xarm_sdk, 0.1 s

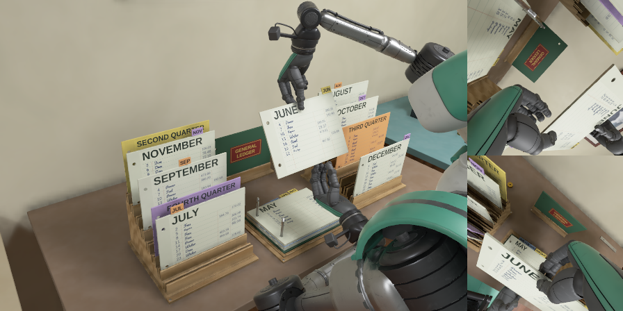R 508 -157 360, -51 10 -85, 84 -18 -52, 0, tips 15 40 124, 23 54 125, 6 53 124, -11 43 56, -22 41 51. L 414 -162 213, 46 -30 84, -84 17 52, 24, tips 15 -28 125, 21 -66 126, 4 -67 125, -13 -68 121, -28 -69 109. Base. Camera -27 659 738, 60 -64 -48, -72 -69 2
right.set_servo_cartesian([507.5, -156.7, 360.1, -148.7, 0.1, 78.3])
right.set_gripper_position(0)
right.move_thumb(14.8, 40.0, 123.7)
right.move_index(22.5, 53.6, 124.6)
right.move_middle(6.1, 52.6, 124.3)
right.move_ring(-10.5, 43.2, 55.6)
right.move_little(-21.9, 41.5, 50.6)
left.set_servo_cartesian([414.0, -162.2, 212.6, 31.8, -10.1, 72.5])
left.set_gripper_position(209)
left.move_thumb(14.7, -27.6, 124.8)
left.move_index(21.1, -65.6, 125.7)
left.move_middle(4.3, -66.9, 125.4)
left.move_ring(-12.8, -68.2, 121.2)
left.move_little(-27.5, -69.3, 109.3)
base.move(0.0, 0.0, 0.0)

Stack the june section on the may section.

right.set_servo_cartesian([507.7, -157.2, 360.3, -148.7, 0.1, 78.3])
right.move_thumb(17.2, 69.9, 108.8)
right.move_index(20.6, 42.1, 119.5)
right.move_middle(4.9, 39.5, 117.2)
right.move_ring(-10.8, 43.5, 55.4)
right.move_little(-21.5, 41.4, 50.6)
left.set_servo_cartesian([438.0, -179.0, 254.5, 30.3, -9.1, 71.2])
left.set_gripper_position(127)
left.move_thumb(14.7, -32.6, 124.8)
left.move_index(21.1, -59.6, 125.7)
left.move_middle(4.3, -61.9, 125.4)
left.move_ring(-12.7, -64.2, 121.2)
left.move_little(-27.5, -64.3, 109.3)
base.move(0.0, 0.1, 0.0)
